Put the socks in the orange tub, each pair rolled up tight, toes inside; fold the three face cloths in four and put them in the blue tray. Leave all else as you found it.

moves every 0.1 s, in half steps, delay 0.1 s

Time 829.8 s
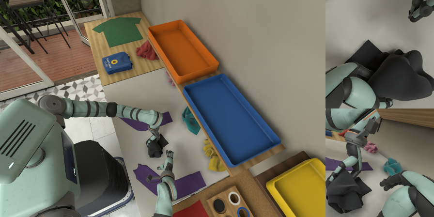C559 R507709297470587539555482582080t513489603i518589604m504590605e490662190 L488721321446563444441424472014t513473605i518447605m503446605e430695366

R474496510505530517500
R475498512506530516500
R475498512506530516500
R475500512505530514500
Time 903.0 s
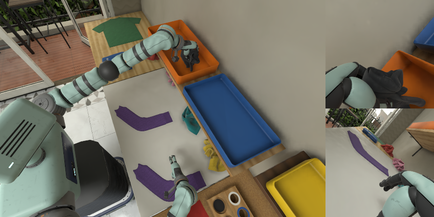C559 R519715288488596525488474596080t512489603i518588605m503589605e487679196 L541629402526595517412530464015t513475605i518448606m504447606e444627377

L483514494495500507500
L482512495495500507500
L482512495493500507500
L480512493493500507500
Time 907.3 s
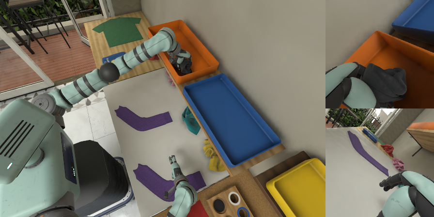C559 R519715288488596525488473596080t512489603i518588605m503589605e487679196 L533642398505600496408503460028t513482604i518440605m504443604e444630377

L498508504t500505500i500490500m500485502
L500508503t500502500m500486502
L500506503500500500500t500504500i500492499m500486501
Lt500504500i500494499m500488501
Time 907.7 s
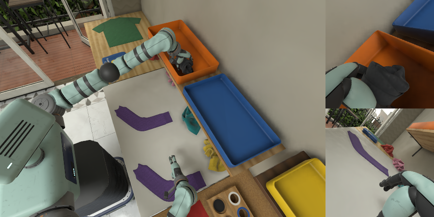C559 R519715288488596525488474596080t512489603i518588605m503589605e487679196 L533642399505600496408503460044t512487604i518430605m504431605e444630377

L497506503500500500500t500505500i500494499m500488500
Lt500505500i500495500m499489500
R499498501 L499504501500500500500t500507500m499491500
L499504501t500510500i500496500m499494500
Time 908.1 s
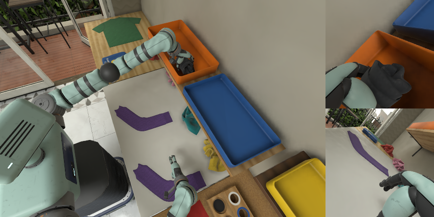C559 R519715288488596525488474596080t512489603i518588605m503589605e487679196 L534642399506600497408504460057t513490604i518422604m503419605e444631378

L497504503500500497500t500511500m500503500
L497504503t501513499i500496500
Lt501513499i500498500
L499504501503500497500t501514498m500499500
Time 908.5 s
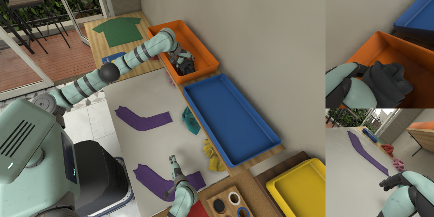C559 R519715288488596525488474596080t512489603i518588605m503589605e487679196 L534642399506600496408504460067t513499604i518418605m503420605e444630377

Li500500501
L497500503502500496500t500508498i500499500m500497500
L496490501t500504499i500499500
L494482500502500496500t500503499i500498500m500498500
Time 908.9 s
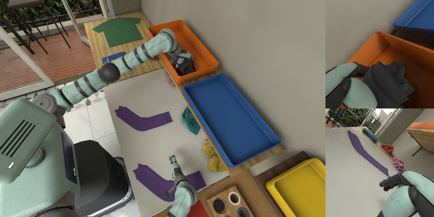C559 R519715288488596525488474596080t512489603i518588605m503589605e487679196 L535642399508600498408506460080t513511603i518418605m503418605e444631378

L494478497503500494500t500498501
L494478497502498493500t500496501i500498500m500497500
L496478498500498494500t500495502
L494476497502500496500
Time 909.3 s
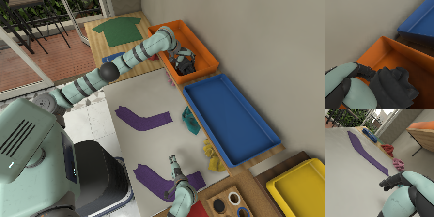C559 R519715288488596525488474596080t512489603i518588605m503589605e487679196 L535638399512599499409510460081t513509603i518415605m503415605e443631379

L490468492503500494500
L486462491503500492500
L485462489503500492500
L485462489503500492500
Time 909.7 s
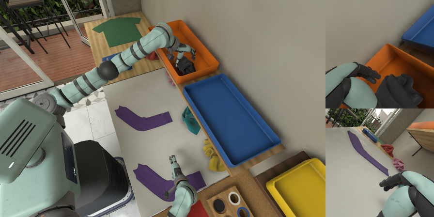C559 R519715288488596525488474596080t512489603i518588605m503589605e487679196 L533631398516599501410515460080t513507604i518415605m503414605e442630380

L486462491505500493500
L486462491503500494500
L486460491502500493500
L488466492502500493500
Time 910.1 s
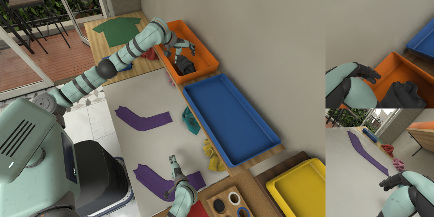C559 R519715288488596525488474596080t512489603i518588605m503589605e487679196 L531623396521598503411521460080t513507604i518415605m503414605e441629381

hold
hold
L496498498
hold
hold
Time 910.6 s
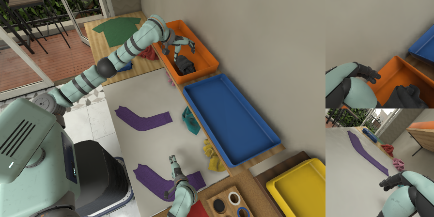C559 R519715289488596525488474596080t512489603i518588605m503589605e487679196 L531620395524597504411523461080t513507604i518415605m503414605e440628382

L469498474500504500500t500497500i500502500m501500500
L442500448500510500500t500495501i500505501m501502500e474540540
L430502442500512500500t500498500i500504500e471534543
L431502439500512500500t500496500i500506500m500505500
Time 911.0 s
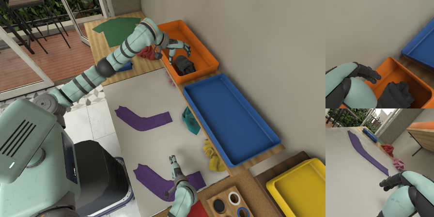C559 R519715288488596525488474596080t512489603i518588605m503589605e487679196 L523621388524597504410524465075t513504605i518418605m504415605e438632387

L433500439499512501500m500505500
L436504439499514501500t500496500i500505500m500505500
L449522441498516504500t500496500m500505500
R499496499t500503501i500498501m500497500 L462540443498516504500i500504500m500505500
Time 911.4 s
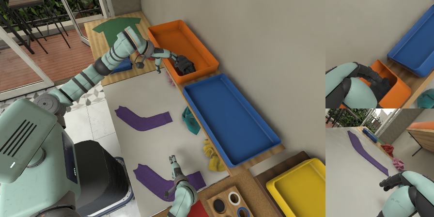C559 R519715288488596525488474596080t512489603i518588605m503589605e487679196 L510622375525597502407525474065t513500605i518424605m504421605e432637394

R509494495497512500500 L470548446498516504500t499496500m500505500
R517490489496524498500t500506501i500497501 L473550446500516506500i500503500m500505500
R520488487497528497500t500503501m500501500 L471548445500516506500t500497500m500504500
R522488485497528497500t500506501i500497500m500498500 L470548443498516504500t500497500i500503500m500504500e499540499
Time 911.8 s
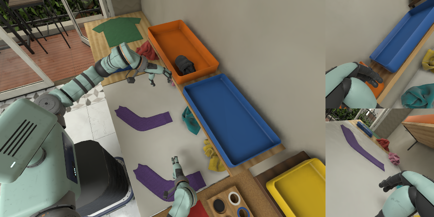C559 R522714287492597524499476597079t513494604i518586605m503587605e487678194 L503633363522597499404522485056t512496605i518428605m504427605e429643397

R522488485497528497500t500502500i501500500 L470550446500518503500t500497500
R520488487496528498500t500504500i500496500m500492500 L471550448500516503500t500497500i500503500m500503500
R520488487496528498500t500503499m500495500 L473548446500516503500t500497500
R522488488497528497500t500503500i500494500m500493500 L473548446498516504500t500496500i500503500m500503500
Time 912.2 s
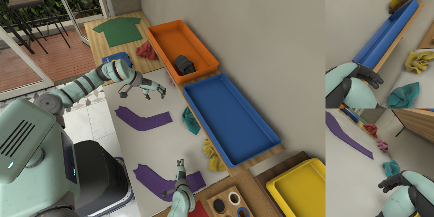C559 R527712284498597523520478596071t513498605i518582606m503582605e486674190 L497645351521598497402520496050t513493605i518430605m504430605e428651397

R525494488496528498500t500504500i500492500m500495500 L473548446498516504500
R525498488494528500500t500505500i500495499m500495500 L473548446500516503500i500503500e505540487
R526498490494530500500m500495500 L473548446500516503500t500493499i500506500m500503500e508544485
R527498489494530500500t500504500i500497500m500495500 L473550446500516503500t500497500i500503500e506542483
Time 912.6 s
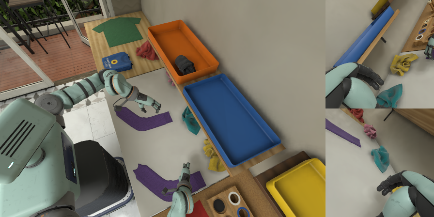C559 R533711281503598519540481590059t513503605i518574605m503576605e486671188 L492656339518598494402518508044t513489605i518434605m504433605e428658395

R527498489496528501500t500504500i500494500m500495500 L474552448501516504500t500497500i500502500e505542482
R526498490496528501500t500504500m500495500 L477554448501516504500t500493499i500505499m500504499e507544478
R526498490494528500500t500504500i500495500m500495500 L478556447503516503500t500498500i500501500m500501500e507548475
R526498490494528500500t500504500i500495500m500495500 L478556447503518503500t500494499i500504500m500502500
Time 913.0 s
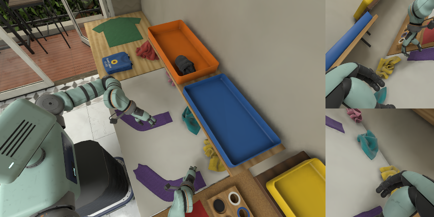C559 R540712278506599515559485579049t513507605i518569605m503570605e487670189 L486668327515599494403516520033t513483604i518439605m504436605e429667391

R527498491494530500500t500504500i500495500m500495500 L478556447501518504500t500501501i500499501
R527498491494530500500t500504500i500495500m500495500 L478558447501516504500m500502500
R526498490494528500500t500504500i500495500m500495500 L478556447503516503500t500501500i500499500
R526500490494528500500t500504500i500496500m500495500 L478556447503516503500t500499500i500501500m500502501
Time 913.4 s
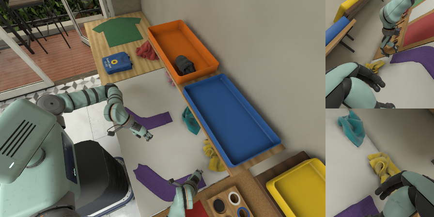C559 R547712276508599509575488565039t513512605i518563605m503564605e488671192 L482682315511599494406513533032t513483605i518439606m504438605e430677386

R526508493494530503500t500504500m500497500 L477556445503516503500e495552462
R526514496496532504500t500505500i500498500m500498500 L477556445501516501500t500498500i500502500m500502500e493552460
R524518497497532506500t500505500m500499500 L478558447501516501500t500496499i500503499e492546464
R523518498497530506500i500497500m500498500 L481556450501516504500t500499500i500501500e492540467
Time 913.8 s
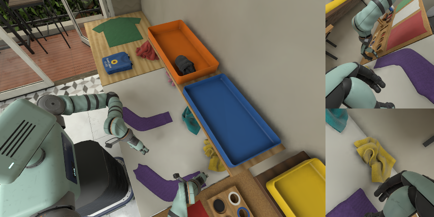C559 R553715274507600504588492546030t513517605i518560605m503560605e490673196 L477695303509599495411510544029t513481605i518440605m504440605e430687378

R513508499497518503500i500499500m500499500 L488552454501514504500
L493548460503510503500
Ri500501500 L496546463503510503500
L499544466501510504500
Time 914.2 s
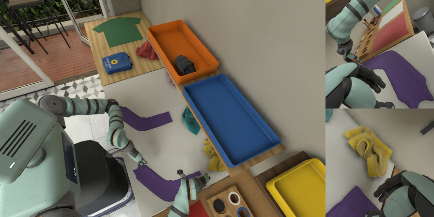C559 R556717273505600502593495536026t513519605i518558605m503559605e492674200 L476707293505600497415506553028t513481605i518441605m504440605e428695370

L499544466501510504500
L499542469503510503500
L497524481
R499496501 L497506494
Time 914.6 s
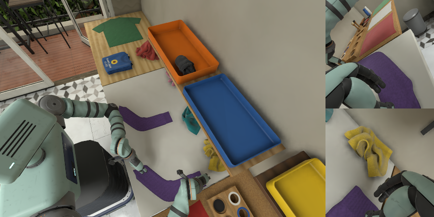C559 R556717273505600502593495536027t513519605i518559605m503559605e492674200 L476717286502600498419503559028t513481605i518441605m504440605e428698365

L497498500
hold
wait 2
L499496501
L501496501
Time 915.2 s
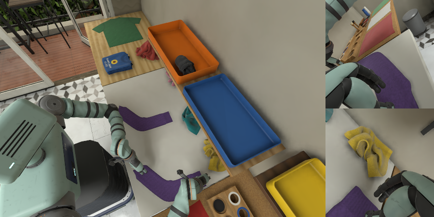C559 R556717273505600502593495537027t513519605i518559605m503559605e492674200 L475717286502600498419503559028t513481605i518441605m504440605e428699364

hold
L499496501
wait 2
R499506501 L499506499
R500514503499500501500 L500514497
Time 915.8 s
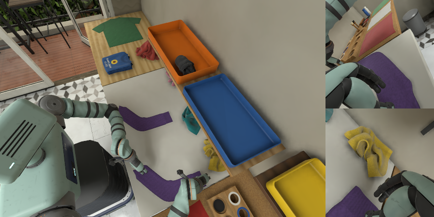C559 R556717273505600502593495537027t513519605i518559605m503559605e492674200 L476717286502600498419503559028t513481605i518441605m504440605e428699364

R500518503500500503500 L501518499
R500518503500500503500 L501518499
R497518503497500503500 L501518499
R497516503 L501518499500500500500
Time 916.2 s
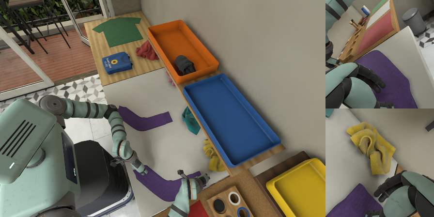C559 R556722274503600502593497536027t513519605i518559605m503559605e492676202 L477721285502600498419503559028t513481605i518441605m504440605e427700364

R499510501 L500512500
R499504501 L497506500
R499502501 L497502500
R499502501 L499502501
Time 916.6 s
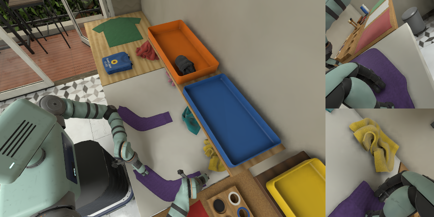C559 R556725274502600501593498537027t513519605i518559605m503559605e491678203 L477724285502600498419503559028t513481605i518441605m504440605e426701363

R499502501 L499502501
R497502500 L497502503
hold
Rt500501500 L499500501t500498500i500502500m500502500
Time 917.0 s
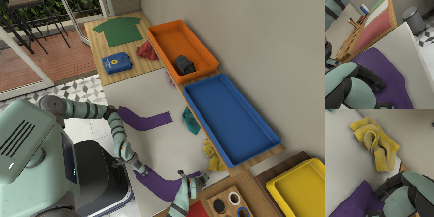C559 R556726274502600501593498537026t513520605i518559605m503559605e491678203 L477725285502600498419503559027t513480605i518441605m504440605e425701363

R497502500t500507498i500496499m500498499 L501500499t500493499i500505499
R494502500t501514497i500491498m500495499 Lt501486497i500509498m500504499
Rt502519494i500488497m500494498 L501500499t502481494i499513496m500506498
R494500500m500495499 L503498497t502484495m500506498
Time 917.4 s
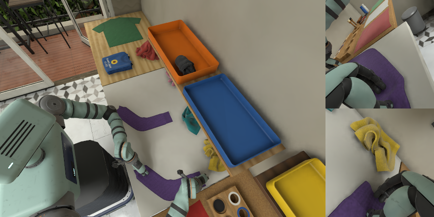C559 R556726274502600501593498537018t513525603i518555604m503557604e491678203 L477726285502600498419503559018t513475604i518445605m504442605e425701363

R493498498t501510497i500493498m500496499 Li500507498m500505499
R493496498m500497500 L500496497i500505499
R493496498t500505499i499495499m500497500 L500496497t501493498i500506499m500503500
R493498498t500506498i499494498m500497500 L500496497i500507498
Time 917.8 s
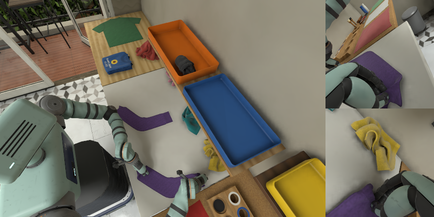C559 R555726274502600501593498537001t514537600i518549603m504551603e491678202 L478726284502600498419503559002t514464601i517452603m504449603e426701363

R493498498t501507498i499492498m500497500 L501496499t500491497i500508498m500503500
Rm500497499 L501498499m500503499
R494498500t501508497m500497499 L501498499t500490496i499509497m500503499
R493498498t501509497i500491497m500497499 L501496499t500489496i499509497m500503500
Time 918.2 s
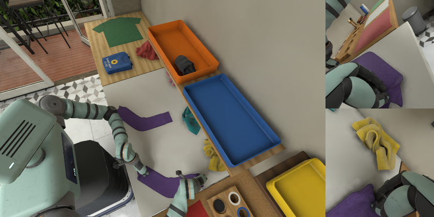C559 R554726273502600501593497537000t514537601i517549604m503549604e491678202 L479726284502600498419503559000t514464602i518452604m504451603e426701362

R493498498i500490497 L501496499m500503500
L501498499i500510496
R496498498t501510496m500496499 Lt501488495i500511496m500503499
Ri500489496 Lm500503499
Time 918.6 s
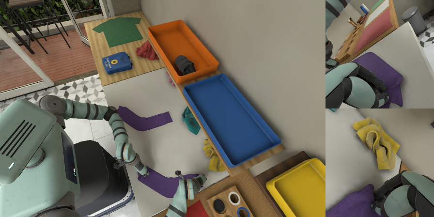C559 R554726273502600501593497536000t514537602i517549605m503548603e490678201 L480726283502600498419503559000t514464602i517452604m504453604e427701361

hold
Lt501487495m500503499
hold
Rt501511496 Li498511496
Lm500503499
